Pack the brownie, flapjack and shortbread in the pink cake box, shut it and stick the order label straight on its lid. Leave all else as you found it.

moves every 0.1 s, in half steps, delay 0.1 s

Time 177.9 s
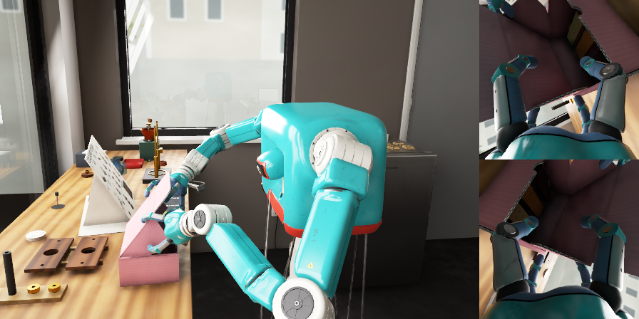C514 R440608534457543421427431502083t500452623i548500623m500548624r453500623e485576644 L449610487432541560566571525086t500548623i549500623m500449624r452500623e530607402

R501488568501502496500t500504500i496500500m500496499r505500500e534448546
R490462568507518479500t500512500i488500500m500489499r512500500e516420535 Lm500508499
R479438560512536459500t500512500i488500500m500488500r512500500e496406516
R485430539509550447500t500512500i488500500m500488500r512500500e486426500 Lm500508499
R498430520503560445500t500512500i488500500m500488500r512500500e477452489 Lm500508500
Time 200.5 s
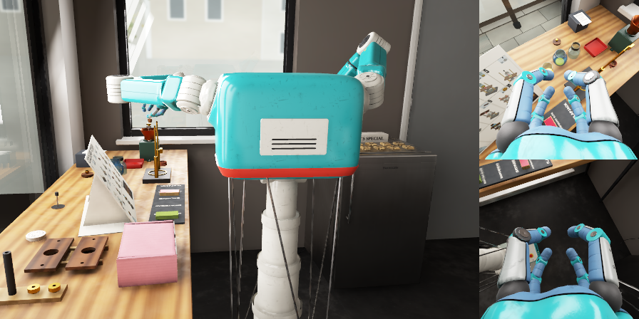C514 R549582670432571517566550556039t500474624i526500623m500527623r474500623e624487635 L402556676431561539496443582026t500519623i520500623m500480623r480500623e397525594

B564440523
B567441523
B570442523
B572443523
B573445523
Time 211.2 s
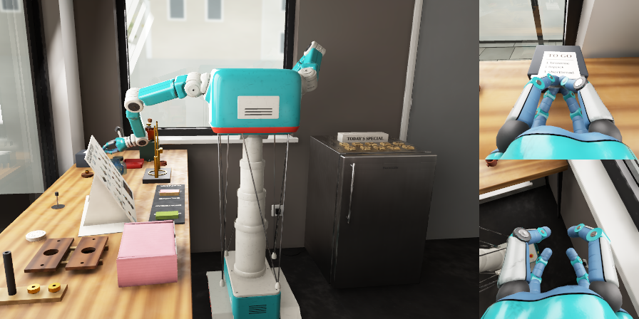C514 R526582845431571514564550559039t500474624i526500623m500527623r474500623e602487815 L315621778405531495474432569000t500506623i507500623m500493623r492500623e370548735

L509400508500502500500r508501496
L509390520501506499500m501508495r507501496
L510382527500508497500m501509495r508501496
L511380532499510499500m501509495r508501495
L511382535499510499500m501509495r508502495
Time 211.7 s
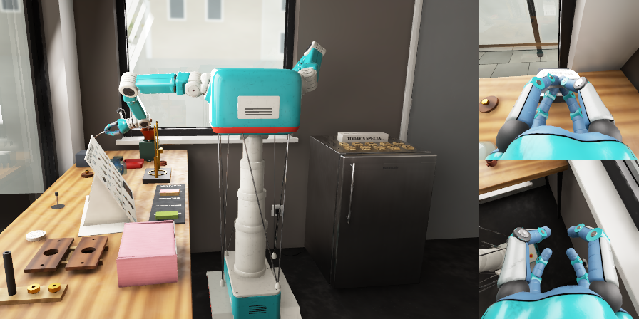C514 R526582845431571514564550559039t500474624i526500623m500527623r474500623e602487815 L318594782405532498476432569000t500506623i507500623m500493623r492500623e367528729

L521384539500512497500m501509496r508502496
L533390543498516496500m501509495r508502496
L549402550498518496500m501509495r508502496
L566416555498520496500m501509495r508502496
L582436559498522496500m501508495r508502495
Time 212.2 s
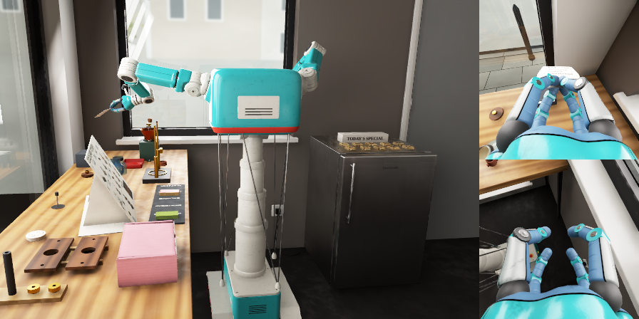C514 R526582845431571514564550559039t500474624i526500623m500527623r474500623e602487815 L326564794407535510483434573000t500506623i507500623m500493623r492500623e369512725

L593452559498524496500m501508495r508502496
L600466560498526493500m501508495r508502496
L603474560498526493500m501508495r508502496
L603478560498526496500m501508496r508502496
L603480560498526496500m501508496r508502496
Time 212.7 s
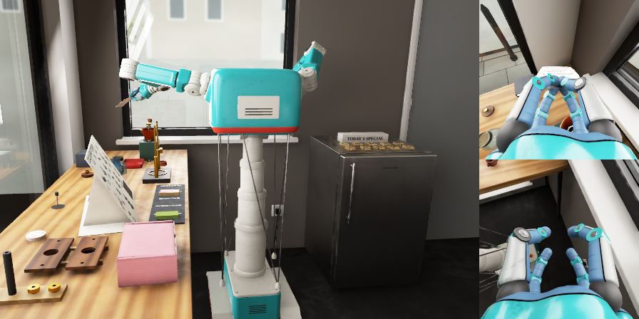C514 R526582845431571514564550559039t500474624i526500623m500527623r474500623e602487815 L351553811413540530497435576000t500506623i507500623m500493623r492500623e368513731

L603478560498524493500m501508496r508502496e506522564
L603478560498524493500m501508496r508502496
L603476557498526496500m501508496r508503496
L597478555498524496500m501508496r508503496
L580482546498520496500m501508496r508503496
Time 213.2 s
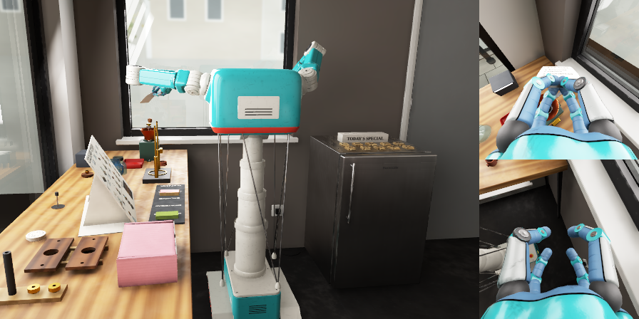C514 R526582845431571514564550559039t500474624i526500623m500527623r474500623e602487815 L379547828425544549512437576000t500506623i507500623m500493623r492500623e371520749

L559486534498514496500m501508496r508503496
L534490519500508497500m501508495r508503496
L514494505501504499500m501508495r508503495
Lm501508496r508503496
Lm501508496r508503496
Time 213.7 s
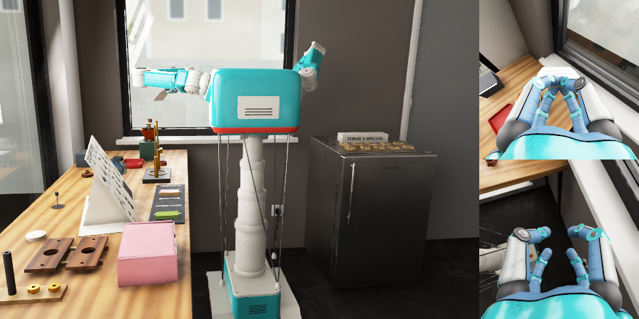C514 R526582845431571514564550559039t500474624i526500623m500527623r474500623e602487815 L393545837432547557519437575000t500506623i507500623m500493623r493500623e374522759

Lm501508496r507503496
Lm501508496r508503496
Lm501508496r508503496
Lm501508496r507503496
L498498496m502508496r507503496
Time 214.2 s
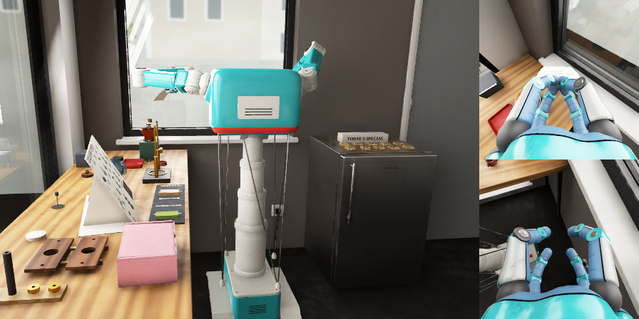C514 R526582845431571514564550559039t500474624i526500623m500527623r474500623e602487815 L393545837432547557519437575000t500506623i507500623m500493623r492500623e374522759

Lm502508496r507503496
Lm502508496r507503496
Lm502508496r507503496
Lm502508496r507503496
Lm502508496r507504496 B497500500
Lm502508496r507504496 B492500500
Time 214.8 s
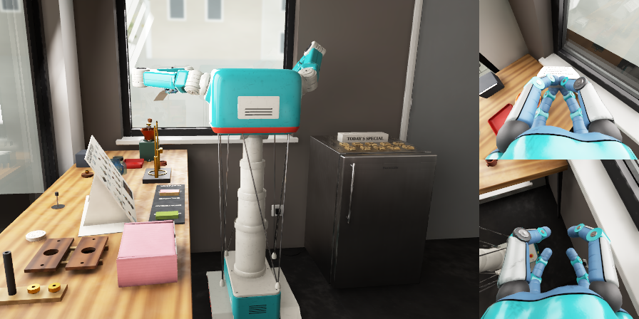C514 R526582845431571514564550559039t500474624i526500623m500527623r474500623e602487814 L393545836432547557519437575000t500506623i507500623m500493623r492500623e374522758

Lm502508496r507504496 B486500500
L501494496m502508496r507504496 B481500500
Lm502508496r507504496 B475500500
Lm502508496r507504496 B469500500
Lm502508496r507504496 B464500500
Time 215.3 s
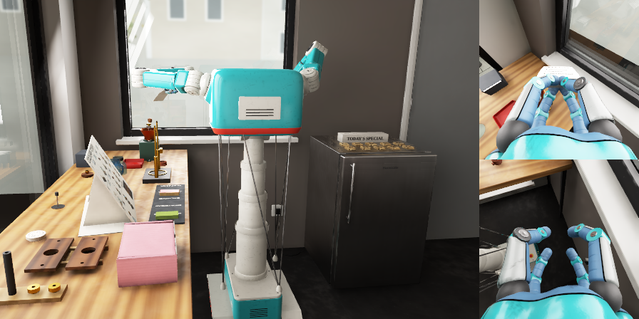C514 R527582837431571514564550559039t500474624i526500623m500527623r474500623e604487806 L394545828432547557519437575000t500506623i507500623m500493623r492500623e375522750

Lm502508496r507504496 B459500500
Lm502508496r507504496 B454500500
Lm502508496r507504497 B449500499
Lm502507496r507504497 B445500499
Lm502507496r507504497 B441500499
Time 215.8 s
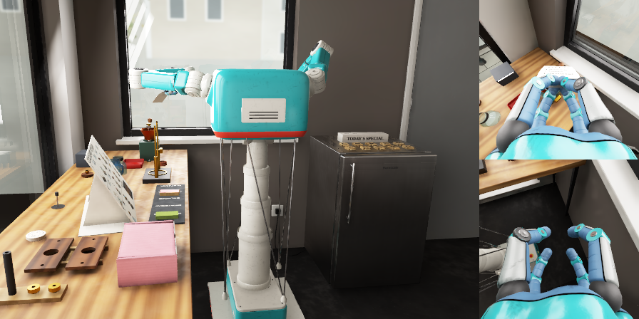C514 R531582811431571514564550559039t500474624i526500623m500527623r474500623e608487778 L398545803432547557519437575000t500506623i507500623m500493623r492500623e380522722

Lm502507496r507504496 B438500499
Lm502507496r507504496 B435500499
Lm502507496r507504496 B432500499
Lm502507496r507504496 B430500499
Lm502507496r507504496 B428500499
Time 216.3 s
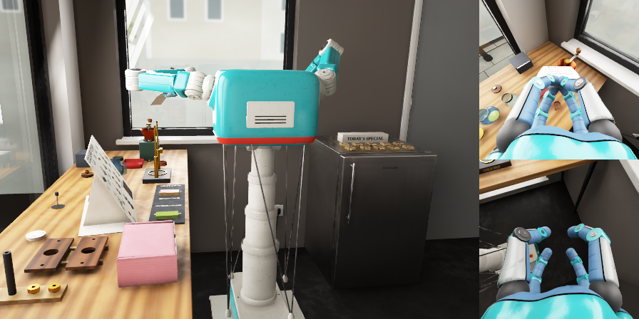C514 R535582781431571514564550559039t500474624i526500623m500527623r474500623e612487750 L402545772432547557519437575000t500506623i507500623m500493623r492500623e384522694

Lm502507496r507504496 B426500499
Lm502507496r507504496 B426501499
Lm502507496r507504496 B425501498
Lm502507496r506504497 B425500500
Lm502507496r506504497 B426500500
